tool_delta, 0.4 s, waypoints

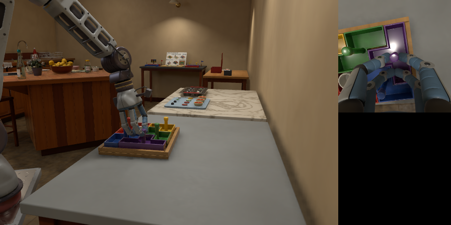R -104 288 909, 27 96 -7, -30 2 -95, 12, tips 19 -14 146, 18 14 146, -18 5 143, -18 -5 143. Camera 360, 0 23 97, 100 0 0

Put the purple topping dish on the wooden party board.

R498500506500500500488t500517492i500475489m500485492r500515492
